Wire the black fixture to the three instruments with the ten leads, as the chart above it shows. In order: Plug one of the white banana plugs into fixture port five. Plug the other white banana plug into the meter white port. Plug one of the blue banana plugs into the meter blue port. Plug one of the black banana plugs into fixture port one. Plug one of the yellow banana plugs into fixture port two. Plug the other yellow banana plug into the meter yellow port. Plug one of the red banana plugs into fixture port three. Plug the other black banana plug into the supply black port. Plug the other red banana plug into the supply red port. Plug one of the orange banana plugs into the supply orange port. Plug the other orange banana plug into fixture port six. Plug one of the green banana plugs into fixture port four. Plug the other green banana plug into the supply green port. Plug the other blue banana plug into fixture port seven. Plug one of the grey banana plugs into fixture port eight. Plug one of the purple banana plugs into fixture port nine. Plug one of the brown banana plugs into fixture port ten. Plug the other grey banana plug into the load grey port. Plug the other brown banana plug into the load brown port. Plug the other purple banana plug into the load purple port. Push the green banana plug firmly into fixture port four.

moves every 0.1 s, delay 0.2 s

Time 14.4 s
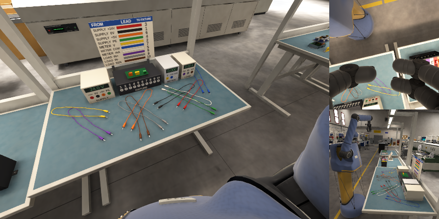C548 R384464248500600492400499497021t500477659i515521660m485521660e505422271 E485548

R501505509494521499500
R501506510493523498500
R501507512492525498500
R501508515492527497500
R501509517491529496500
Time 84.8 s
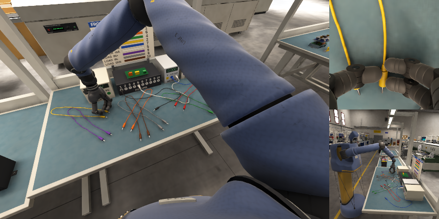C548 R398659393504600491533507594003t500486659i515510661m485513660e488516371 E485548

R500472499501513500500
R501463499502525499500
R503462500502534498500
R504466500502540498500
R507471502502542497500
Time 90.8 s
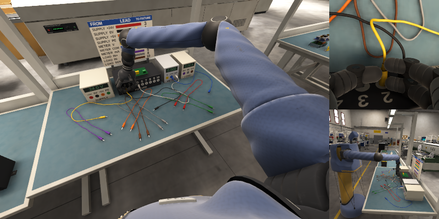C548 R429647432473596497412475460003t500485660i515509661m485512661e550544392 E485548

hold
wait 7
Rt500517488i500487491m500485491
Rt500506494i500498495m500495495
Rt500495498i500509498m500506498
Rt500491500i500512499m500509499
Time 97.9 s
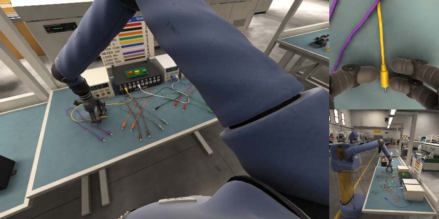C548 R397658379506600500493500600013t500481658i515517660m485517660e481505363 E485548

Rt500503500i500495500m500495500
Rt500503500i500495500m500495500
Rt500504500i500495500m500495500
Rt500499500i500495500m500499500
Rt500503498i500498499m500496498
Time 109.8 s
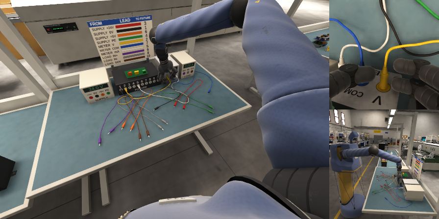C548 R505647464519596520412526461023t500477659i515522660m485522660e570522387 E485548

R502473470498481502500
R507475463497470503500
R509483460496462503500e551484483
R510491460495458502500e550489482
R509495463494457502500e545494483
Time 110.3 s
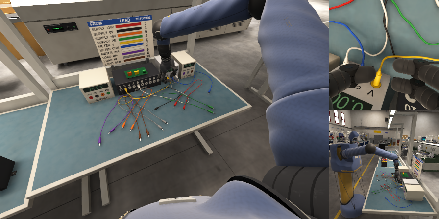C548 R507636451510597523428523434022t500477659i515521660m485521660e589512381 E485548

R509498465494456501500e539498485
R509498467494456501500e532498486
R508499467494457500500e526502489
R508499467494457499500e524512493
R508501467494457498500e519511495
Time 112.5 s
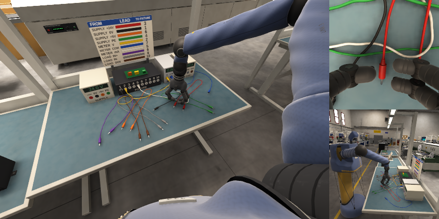C548 R517654411498600494591500460022t500477659i515521660m485521660e608520377 E485548

R500506499e502513502
R500501499e501507501
Re500504501
Ri500501500
hold
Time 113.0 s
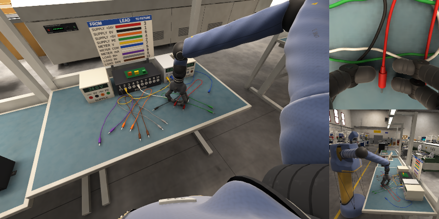C548 R517658411497600494591500459022t500477659i515521660m485521660e608523377 E485548

hold
Rt500505500i500496500m500495500
hold
R499499498i500496500m500495500
Rt500503500i500495500m500495500
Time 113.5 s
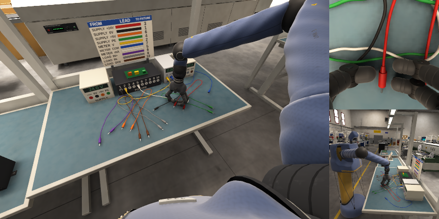C548 R517658411498600494591500459016t500480659i515519660m485518660e608523377 E485548

Rt500503500m500495500
R499498499t500503500i500496500m500495500
Rt500504500i500495500m500495500
Rt500499500m500499500
Ri500495500m500500499
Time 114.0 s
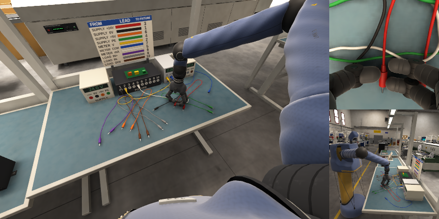C548 R517658411497600494591500459007t500484659i515514660m485512660e608523377 E485548

Ri500495500
Ri500495500
Ri500495500
Rt500502499i500499499
Rt500505498i500498498m500498499
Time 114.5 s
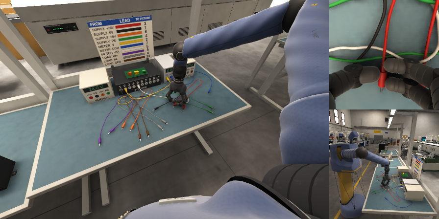C548 R517658411497600494591500459005t500483659i515508660m485512660e608523377 E485548

Rm500497499
Rt500505498i500497498
Ri500496498m500496499
Rt500506497m500496498
Ri500495497m500495498
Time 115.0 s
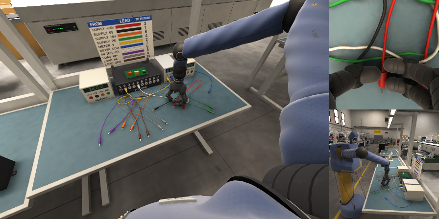C548 R517658411497600494591500459004t500484659i515508660m485512660e608523377 E485548

Rt500507497
Ri500494497
Rt500508496m500494497
hold
Rt500509495i500492496m500493497
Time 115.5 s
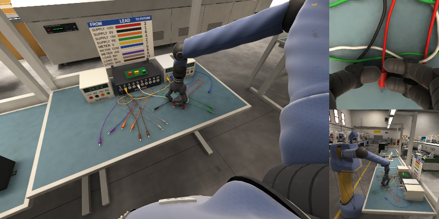C548 R517658411497600494591500459004t500484659i515508661m485512660e608523377 E485548

hold
R499497499i500492495m500492496
R499490499t500510494i500491495m500491496
R499479499501502499500
R499465498501507499500t500511493i500490494m500491495
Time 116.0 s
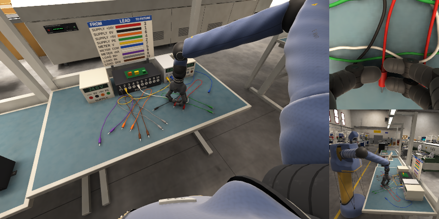C548 R517657411497600494591500459003t500484659i515508661m485512660e609523377 E485548

R496454498500512500500e505481492
R488450498500518500500t500513493m500490495e499479494
R475454498500523500500i500489493m500489494e490482499
R461469496500526499500t500514492
R450484495500528499500i500488493m500488494
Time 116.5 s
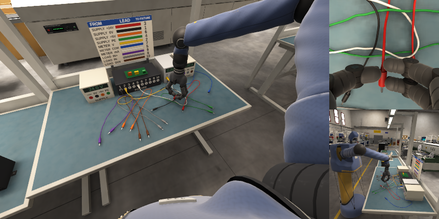C548 R513637411496600495580500440003t500484659i515508661m485512661e609512374 E485548

R445496495500529499500t500514491
R445502495500529500500t500515490i500487492m500487493e459508517
R445504494501528500500e457509516
R445504494501527500500e456511515
R444504494501525501500t500517489i500486491m500486492e455511513
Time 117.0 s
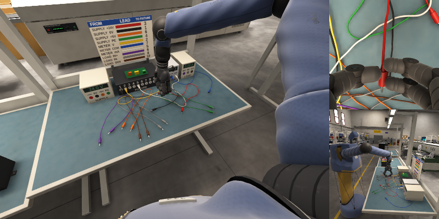C548 R487632408496600497540499408003t500484659i515508661m485512661e587514382 E485548

R444504495501522501500
R444504494500517500500
R445505494500511500500
R444504495t500518488i500485490m500484491e449508505
R446504495501503501500e448506502
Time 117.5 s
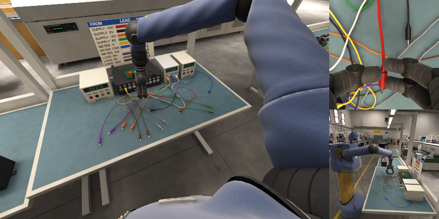C548 R455635406495600499500499400003t500485659i515508661m485512661e561519388 E485548

R447504497500506501500
R457505501498513501500t500519487i500484489m500483490
R481506510495526502500
R504506516493537503500
R518505519492542505500
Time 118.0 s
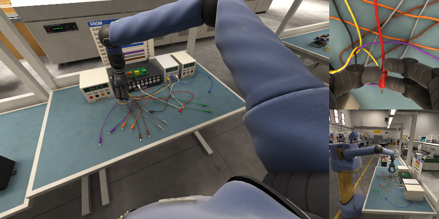C548 R432638406495600497484496401003t500485659i515508661m485512661e541525389 E485548

R519504518492542506500e540529506
R518506518493541507500e543530504
R513507517495538507500e540530502
R509510518496531506500e529526500
R503510517498521504500e515519500
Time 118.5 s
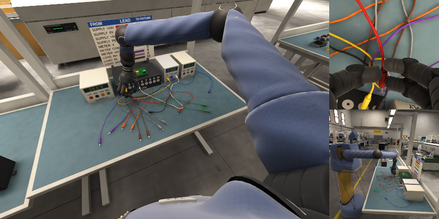C548 R440642416480598492422479440003t500485659i515508661m485512661e561540391 E485548

R499510514499510502500
R497506509
R498504503
R499500500501500500500
hold
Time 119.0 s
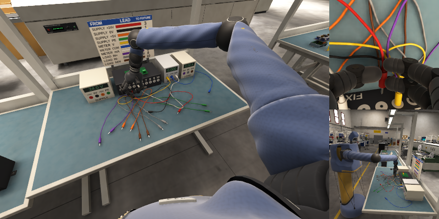C548 R441647424474596494411474463002t500485659i515508661m485512661e564545391 E485548

hold
hold
hold
R496498503501499500500
R494498508503498500500
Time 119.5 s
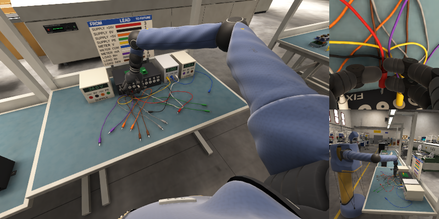C548 R441647424474596495411474463002t500485659i515507661m485512661e564545392 E485548

R493498510
R494499510
R495499510
R495499509
R495498508
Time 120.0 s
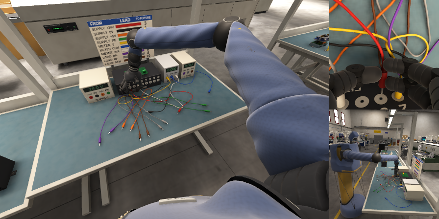C548 R438647429474596496412475461002t500485659i515507661m485512661e560545392 E485548

R495498507
R496498508
R495499509
R495499509
R494498510
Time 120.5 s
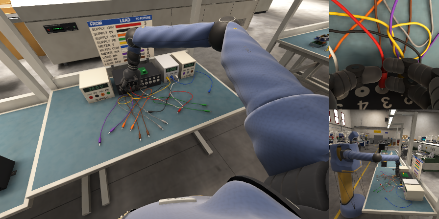C548 R436647433474596496412475461002t500485659i515507661m485512661e556545392 E485548

R496499507
hold
R498498504
R499498500
hold
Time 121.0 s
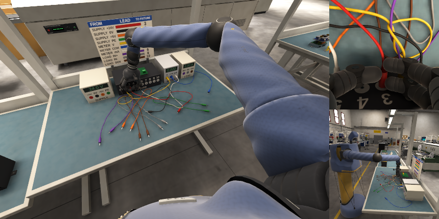C548 R435647435474596496412475461002t500485659i515508661m485512661e555545393 E485548

R499498500
hold
hold
R500498498
hold
hold
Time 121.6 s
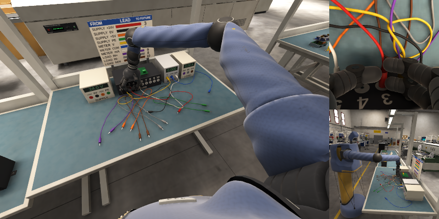C548 R436647434474596497412475461002t500485659i515508661m485512661e556545392 E485548

hold
Rt500518488i500485490m500484491
Rt500510493i500494494m500492494
Rt500498498i500507498m500504498
Rt500492500i500513499m500509499
Rt500491500i500514499m500510499
Rt500492502m500507501
Rt500494501i500504500
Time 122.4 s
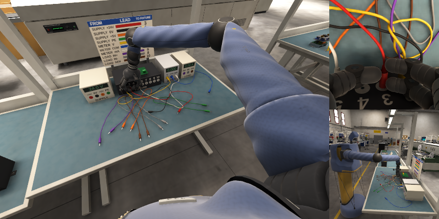C548 R436647434474596497412474461012t500481658i515515660m485517660e556545392 E485548

R500500500
R501498499
R504493497t500496501
R509486493500498500500t500496501
R516478486500495500500
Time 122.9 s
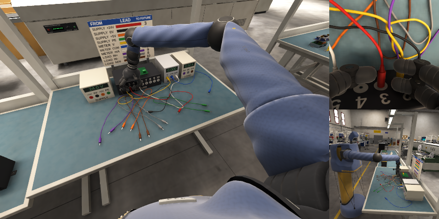C548 R436646434474597497412475461023t500477658i515522660m485522660e557544392 E485548

R521474478501490499500t500501500
R527478470501483497500t500503500
R531486464502477495500e518480496
R532492461503473494500e518478495
R532496460503471494500e515468493
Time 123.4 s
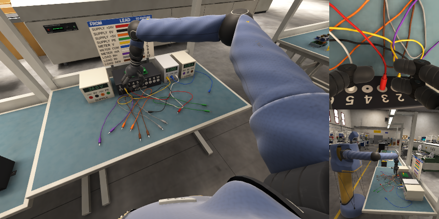C548 R449636421478597494422479440023t500476659i515522660m485522660e569535390 E485548

R532498460504470495500e514466492
R532499460504469495500
R533503459504470496500
R532509462505471497500
R527519466505474497500e515499497
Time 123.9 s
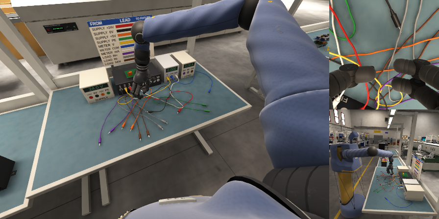C548 R467636401490599495464491407023t500477659i515522660m485522660e579522387 E485548

R520528473504478498500
R511531483503484498500
R505528492502489499500
R501520496
R501512498500498500500
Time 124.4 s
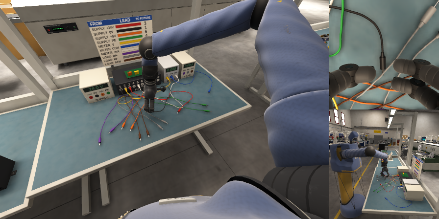C548 R476648390494600500497499400023t500477659i515522660m485522660e582525387 E485548

R500504499
hold
hold
R499500499
R498502500
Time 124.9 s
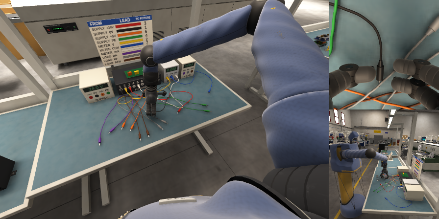C548 R476653389494600499501499400023t500477659i515522660m485522660e582528387 E485548

R498503500
R498504501
R498504501501499500500
R499504500
R499504500e498502501
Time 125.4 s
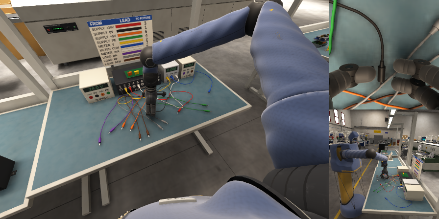C548 R476655390494600500502500400023t500477659i515522660m485522660e581529387 E485548

R499504500
R499503499
R500502499
R500500499
hold
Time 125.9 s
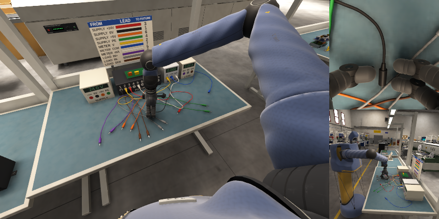C548 R476658391494600500502500400023t500477659i515522660m485522660e581531388 E485548

Rm500499500
hold
hold
hold
Rt500505500i500496501m500495500
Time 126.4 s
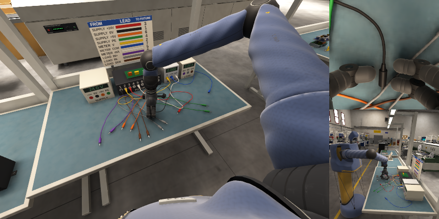C548 R476658390494600500502500400022t500477659i515522660m485521660e581531388 E485548

hold
R500498499i500495500m500495500
Rt500504500i500494500m500495500
Ri500494500m500495500
Rt500504500i500495500m500495500
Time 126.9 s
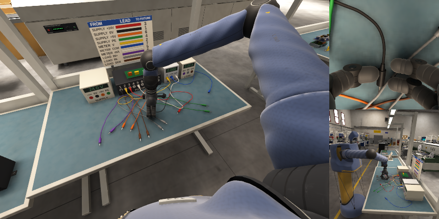C548 R476658390494600500502500400012t500482659i515517660m485516660e581531388 E485548

Rt500504500i500494500m500495500
Rt500504500i500495500m500495500
Rt500499499i500495500m500499499
Rt500505497i500496498m500495497
Rt500512492i500491494m500489494
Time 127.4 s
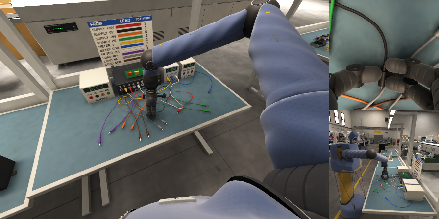C548 R476658390494600500502500400004t500484660i515510661m485512662e581531388 E485548

Rt500519488i500487491m500485491
Rt500520486i500486490m500483490
hold
Rt500520486
hold
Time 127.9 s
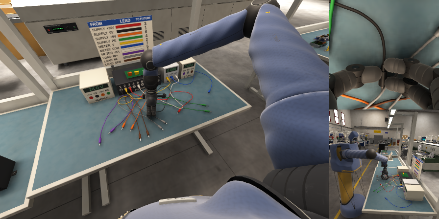C548 R476658390494600500502500400003t500485660i515509661m485512661e581531388 E485548

R499494499m500482490
R499485499
R499471499
R499458499e505475493
R491451498
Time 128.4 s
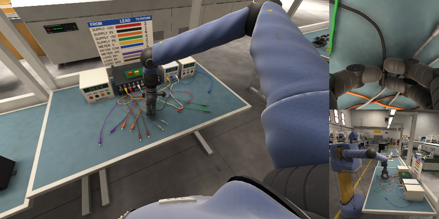C548 R476650390493600500502500400003t500485660i515509660m485512661e582527387 E485548

R480451497
R465462496500501499500
R453478495e457489505
R446492494e449496506
R443500494500501500500e447503506
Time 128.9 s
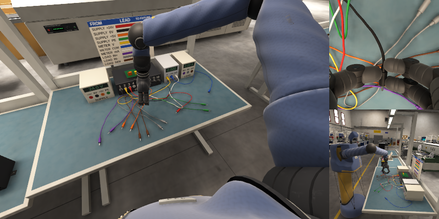C548 R463631389494600500501500400003t500485660i515508660m485512661e571514386 E485548

R443504493e447506504
R444503493e447506502
R444503493e448507500
R444503493500501501500e448508498
R444504493e447508495
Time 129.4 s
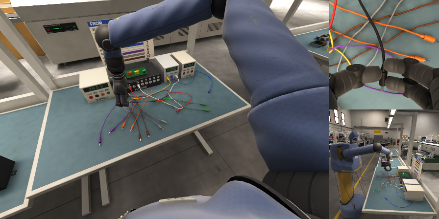C548 R433633386494600500500500400003t500485660i515508660m485512662e542516387 E485548

R444504493501501501500
R443504493
R444503494
R444503494
R443504493e447509483
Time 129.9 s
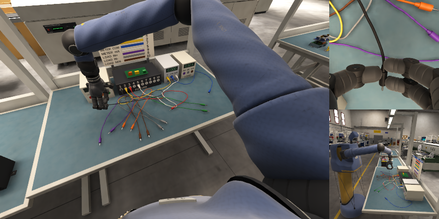C548 R404635383494600499499499400003t500485660i515508660m485512662e513520383 E485548

R447504494501503500500
R455503497501507500500
R472503501501512501500
R490502505501517501500
R504502508501519501500
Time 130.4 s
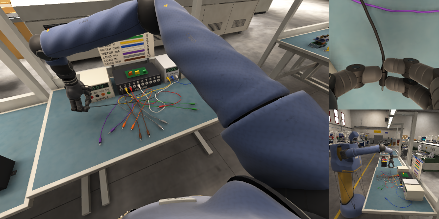C548 R379638383494600500486500401003t500485660i515508660m485512662e490525374 E485548

R508502508501519501500e506504504
R509501508501519501500e504494501
R509500508500519500500e504495501
R509501507500519500500e504504503
R509502508500519500500e506510505
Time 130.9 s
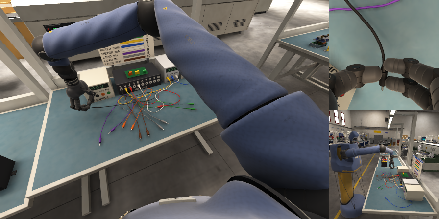C548 R383639387494600503452500412003t500485660i515508660m485512662e492525376 E485548

R509503508500518500500e505508504
R509502508500519500500e503498501
R508501508501519500500e500494499
R508501508501519500500e502500501
R506503508500518500500
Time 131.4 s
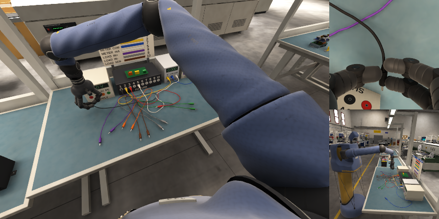C548 R388641392496600505425500434003t500485660i515508660m485512662e495525377 E485548

R505505510500518500500
R503506511500516500500
R502507512500512500500e495506499
R500508511500507500500e491499496
R497507509e490498495
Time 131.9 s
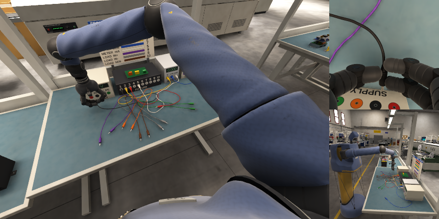C548 R390645398497600505409500458003t500485660i515508660m485512662e496528378 E485548

R497504506501500500500
hold
hold
hold
R500499499
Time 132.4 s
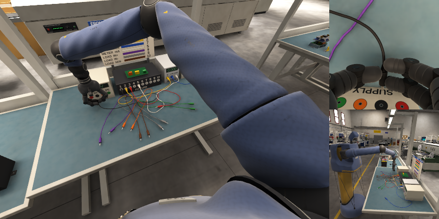C548 R389647401497600506409500459003t500485660i515508660m485512662e494527377 E485548

R499499501502501501500
R497499503504501502500
R497499503505501502500
R498499503505501502500
R498499503504500502500
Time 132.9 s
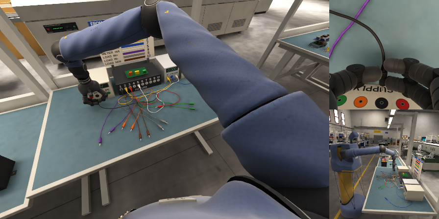C548 R388647402495599511408500460003t500485660i515508660m485512662e494527377 E485548

R498498504504500502500
R497499504504501502500
R497499503504501502500
R498499503
R498499504
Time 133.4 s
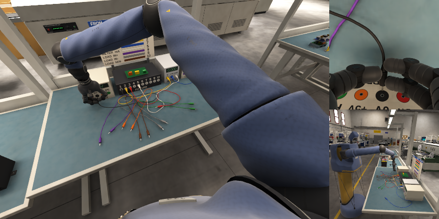C548 R387647405492598518408500461003t500485660i515508660m485512662e496527377 E485548

R497499504
R497499504
R498499504
R499499503
R499499501
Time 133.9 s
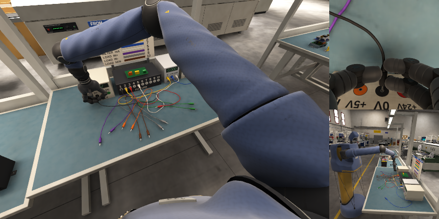C548 R386647408492598518408500461003t500485660i515508660m485513662e495527377 E485548

hold
hold
R498499502
R497499506
R496499507
R496499508
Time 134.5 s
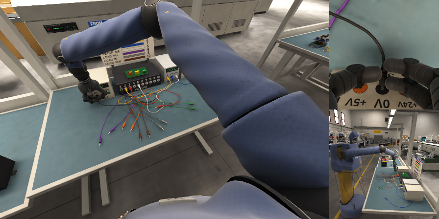C548 R385647409492598518408500461003t500485660i515508660m485513662e494528377 E485548

R496499508
R496499509
R496499508
R497499507
R498499503e497498498
